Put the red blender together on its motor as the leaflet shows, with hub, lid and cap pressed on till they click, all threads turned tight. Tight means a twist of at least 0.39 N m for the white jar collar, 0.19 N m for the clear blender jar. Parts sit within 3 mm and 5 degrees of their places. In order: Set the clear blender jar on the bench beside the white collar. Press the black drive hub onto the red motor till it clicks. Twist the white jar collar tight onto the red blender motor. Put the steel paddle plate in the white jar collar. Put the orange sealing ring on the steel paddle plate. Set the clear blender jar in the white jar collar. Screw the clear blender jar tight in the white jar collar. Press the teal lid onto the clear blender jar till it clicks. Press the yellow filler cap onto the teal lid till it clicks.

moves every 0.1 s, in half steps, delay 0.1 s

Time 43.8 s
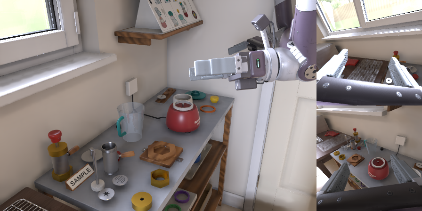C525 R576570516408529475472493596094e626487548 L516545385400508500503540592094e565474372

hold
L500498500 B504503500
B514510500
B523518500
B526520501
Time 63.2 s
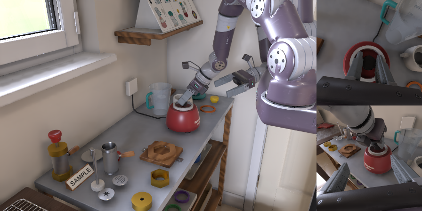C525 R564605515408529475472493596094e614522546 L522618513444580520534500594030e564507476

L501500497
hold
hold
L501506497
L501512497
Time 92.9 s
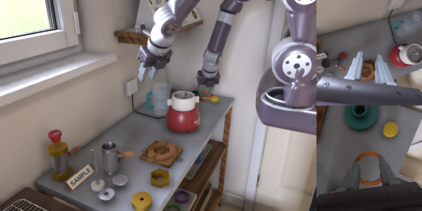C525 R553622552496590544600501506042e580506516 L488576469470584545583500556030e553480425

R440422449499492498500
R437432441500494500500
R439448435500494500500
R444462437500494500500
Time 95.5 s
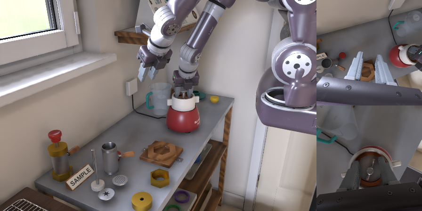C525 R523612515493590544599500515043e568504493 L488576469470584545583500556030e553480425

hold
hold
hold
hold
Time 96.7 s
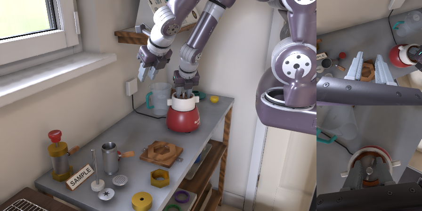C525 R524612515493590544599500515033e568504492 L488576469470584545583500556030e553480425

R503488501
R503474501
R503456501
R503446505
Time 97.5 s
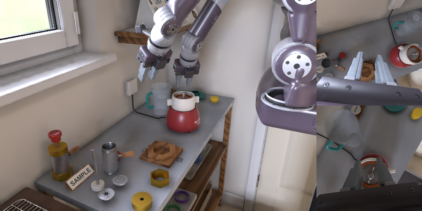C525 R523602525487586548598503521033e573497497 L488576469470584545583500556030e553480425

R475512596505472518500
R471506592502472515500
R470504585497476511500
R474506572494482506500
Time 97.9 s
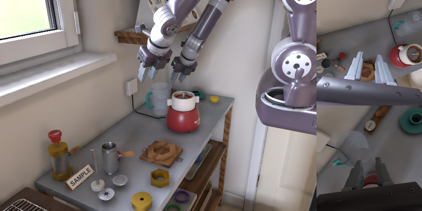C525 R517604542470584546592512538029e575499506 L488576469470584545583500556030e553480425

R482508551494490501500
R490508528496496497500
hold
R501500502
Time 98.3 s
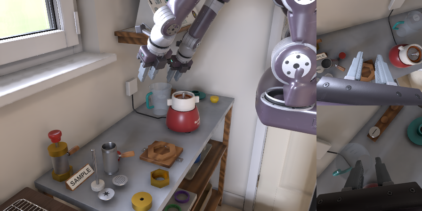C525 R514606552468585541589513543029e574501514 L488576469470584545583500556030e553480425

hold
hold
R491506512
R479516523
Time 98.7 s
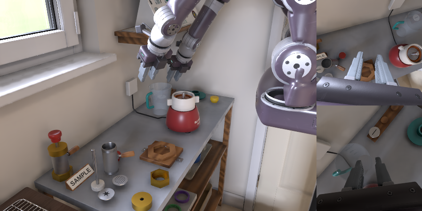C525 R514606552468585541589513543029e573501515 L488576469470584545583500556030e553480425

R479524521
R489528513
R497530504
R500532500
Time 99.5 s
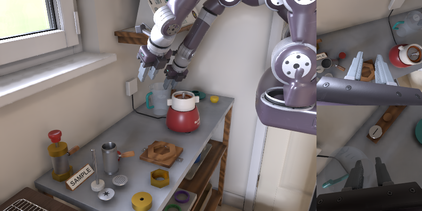C525 R510618556468585541589513543029e568512518 L488576469470584545583500556030e553480425

hold
hold
hold
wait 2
R504486500
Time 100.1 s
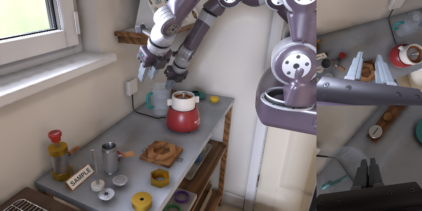C525 R510618556467585541589513543008e568513518 L488576469470584545583500556030e553480425

R513472502
R539456508
R571448513498498501500
R597452515
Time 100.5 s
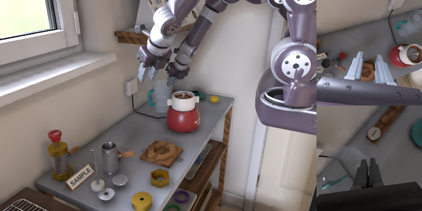C525 R513613557467585541589513543008e572508518 L488576469470584545583500556030e553480425

R608458513
R605454504
R596440492499498498500
R570426482
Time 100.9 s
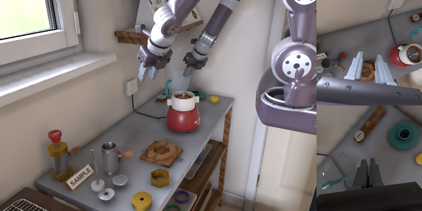C525 R534603559466585540588514544008e590497517 L488576469470584545583500555030e553480425

R543414474
R521418472502500499500
R506428474
R501436477
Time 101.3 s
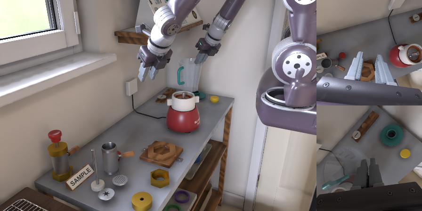C525 R545585554466585540588513546008e602479510 L488576469470584545583500556030e553480425

R503444480
R506460485
R507476492
R504486495
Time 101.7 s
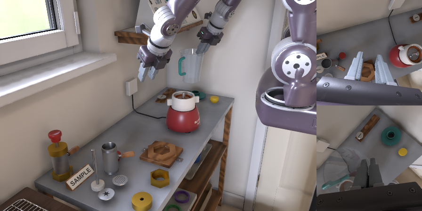C525 R545575551466585540588513546008e605473507 L488576469470584545583500556030e553480425

hold
hold
hold
R496498484
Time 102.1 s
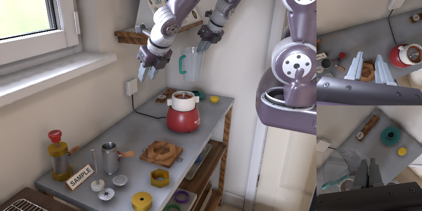C525 R545574550467585540588513546008e606472507 L488576469470584545583500556030e553480425

R490500465
R481502444499500503500
R474506432
R470506430
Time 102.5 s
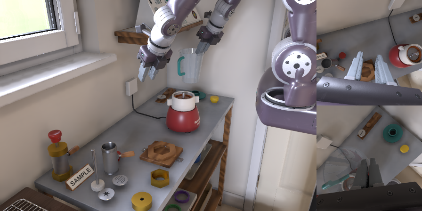C525 R542574542466585541588513546008e605473503 L488576469470584544583500556030e553480425

R472508429
R475510434497498502500
R479512441
R482516451
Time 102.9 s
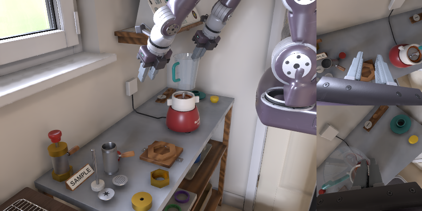C525 R536576529466585540588514546008e601474500 L488576469470584544583500556030e553480425

R486520462
R492524477
R500522491
R503514498499500503500
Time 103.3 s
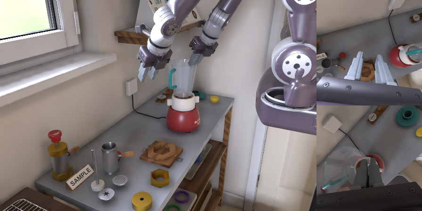C525 R533581521465585539588514546008e596477497 L488576469470584545583500556030e553480425

R501510502
hold
hold
hold
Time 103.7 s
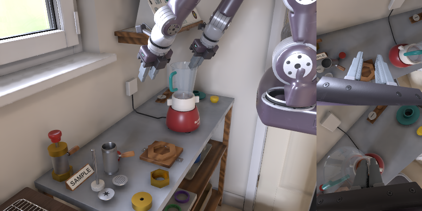C525 R533583520465585539587514546008e595478497 L488576469470584545583500556030e553480425

R501502502498502501517
R503500501
hold
R503496498
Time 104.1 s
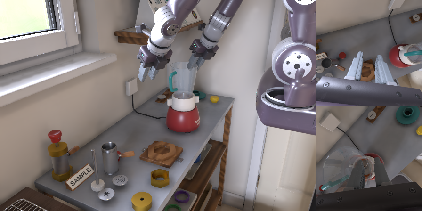C525 R533583520465585539588515546025e595478497 L488576469470584545583500556030e553480425

R503496498
hold
hold
hold
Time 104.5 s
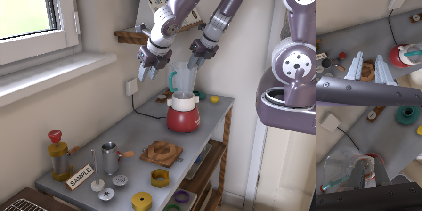C525 R533583520465585539588515545025e596478497 L488576469470584545583500556030e553480425

R502486499 L510498506499502503516
R503472501 L522498515495508507500
R505452502498498501500 L543498533488516511500
R511438508 L560498551485524515500
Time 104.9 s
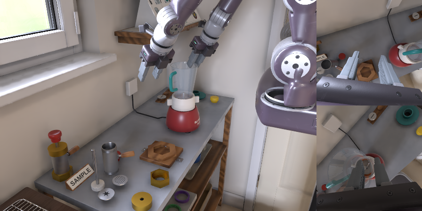C525 R533579520465585539588515546025e597476497 L490576471469585543585504552046e555480425

R528434530497500499500 L563494561484530516500
R548442553498504497540e563470511 L560488563484532513500
R564458570502506495540e559474511 L556484563485534510500e505488518
R573470578505508493540 L554480564486536508500
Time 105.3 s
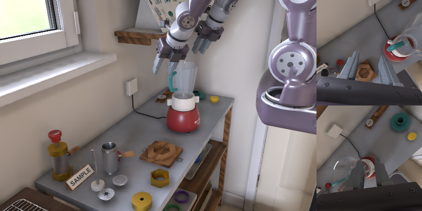C525 R540566528466586538588515545042e609470499 L503575484469586540593519531046e560476430

R580482579509512491510 L551476563488538507500
R581488576509512488500 L549476564489538504500
R576490572508512486500 L547476568490538503500
R571492566507512487500 L547480572492538502500
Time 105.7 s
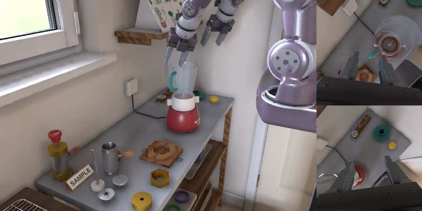C525 R557563545475586544592507539068e619467499 L513570498475589539597525503046e563474435

R554490548506508490500 L546494571493536499500
R533490527505504493500 L540510565494532497500
R516492512 L529520544497522495500
R505496504502502499500 L517522523500514496500
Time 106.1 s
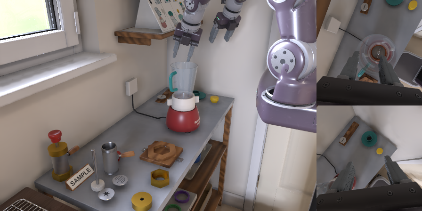C525 R566561554482586548594500535068e623467499 L523571513486591538594524477046e562477444

L508512507
hold
L501498497
hold
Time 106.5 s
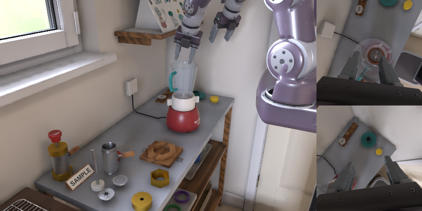C525 R566561554482586548594500534068e623467499 L523573514488591539594523474046e562478446

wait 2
R500498496
L501496497
hold
R501500497 L501498497
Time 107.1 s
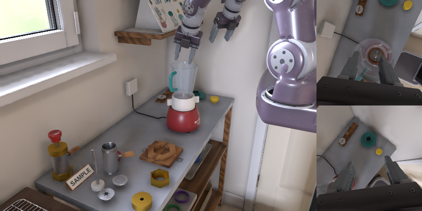C525 R566561554482586548594500534068e623467499 L523573514488591539594523474046e562478446

hold
hold
Re509512495 L501512497495500498500e498516505
L503526496486500496500
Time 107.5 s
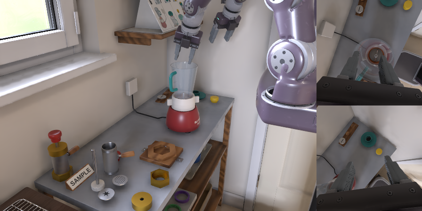C525 R566561554482586548594500534068e622467499 L523573514488591539594523474046e562478446

L503536498478500494500
L502538499473502492500
L503542496470500491500
L503542494470500491500
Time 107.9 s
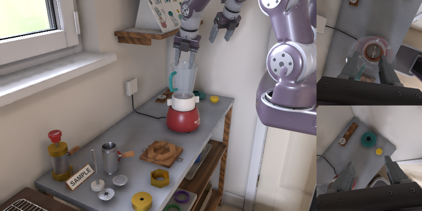C525 R566561554482586548594500534068e624468499 L524580514492597525594515471046e559484452

L504546491470500491500
L504548491473500492500
L503548494484500495500
L503542496
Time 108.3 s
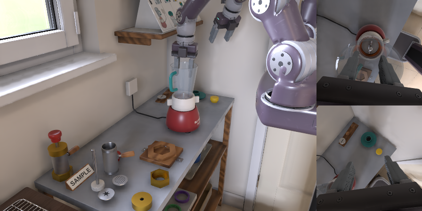C525 R566561554482586548594500534068e624468499 L524590512499600503595502469046e554493462

L503528496
L503512496500500500516
hold
hold
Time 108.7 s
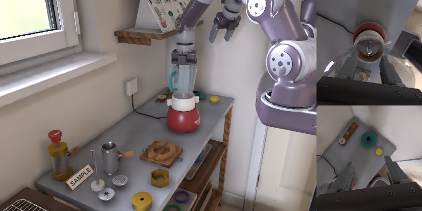C525 R566561554482586548594500534068e624468499 L524597512500600501595501469057e553497465

hold
L502500499
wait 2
L502500499500546500500
L502500499501592502500
L502500499501612502500
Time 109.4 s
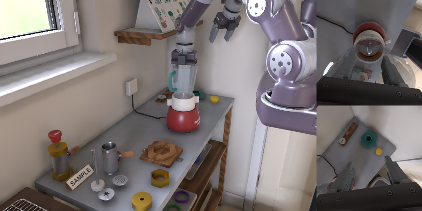C525 R566561554482586548594500534068e624468499 L524597512500600501590500457058e553497465

L500500500500614500500
L500500500501614502500
L500500500501614502500
L500500500501614502500
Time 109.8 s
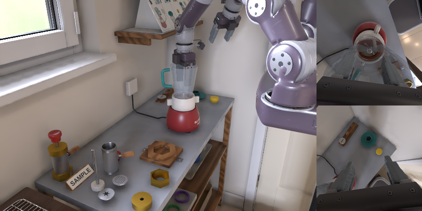C525 R566561554482586548594500534068e624468499 L524597512501600500530500405058e553497465

L500502500501614502500
L500502500501612502500
L500502500503612501500
L500502500503612501500
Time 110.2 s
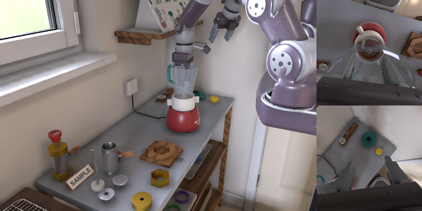C525 R566561554482586548594500534068e624468499 L524597512501600499449500414058e552498465

L500502500501614502500
L500502500503612501500
L500502500503612501500
L501502502501612502500
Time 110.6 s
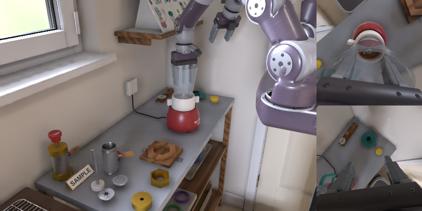C525 R566561554482586548594500534068e624468499 L524597512501600499402501480058e552498465

L501502502503614501500
L501502502503612501500
L501502502501612502500
L501502502501612502500
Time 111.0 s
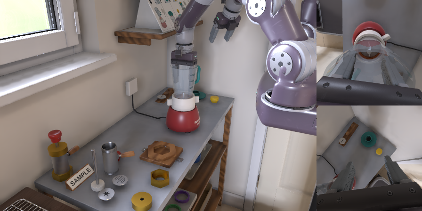C525 R566561554482586548594500534068e624468499 L524597512500600498419501559058e553498465

L502502499501614502500
R502498499 L502502499501612502500
L502502499501612502500
L502502499503612501500
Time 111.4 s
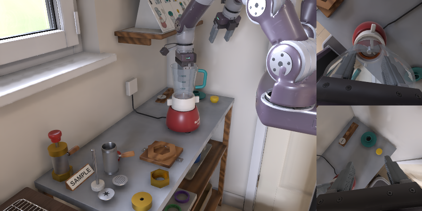C525 R566561554482586548594500534068e624468499 L524597512499600498489502599058e553498465

L502502499503608501500
L502502499503586501500
L502502499503558501500
L502502499503528501500
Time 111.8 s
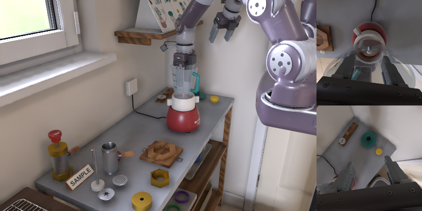C525 R566561554482586548594500534068e624468499 L524597512499600499561501579058e553498465

hold
hold
L502500499503500501490
hold
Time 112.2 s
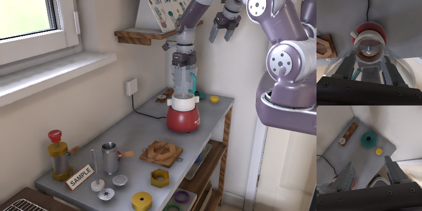C525 R566561554482586548594500534068e624468499 L524597512499600499570501571058e553498465

L502500499
hold
L501498497500492500500
L501498497500452500500
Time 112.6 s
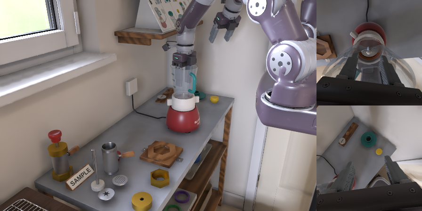C525 R566561554482586548594500534068e624468499 L524598512499600500571501571048e553498465

L501498497500412500500
L501498497500392500500
L501498497502386499500
L501498497502386499500
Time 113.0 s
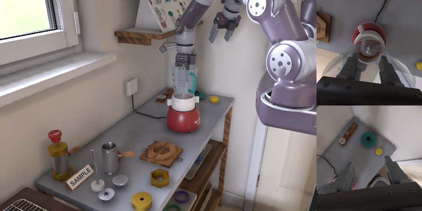C525 R566561554482586548594500534068e624468499 L524598512499600499525501597048e553498465

L503498496500388500500
L503498498499386498500
L502500499499386498500
L501498497500386500500
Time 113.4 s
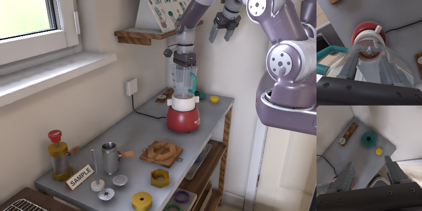C525 R566561554482586548594500534068e624468499 L524598512500600499444501583048e553498465

L501498497500388500500
L502498499502388499500
L502498499502388499500
L501498497500386500500
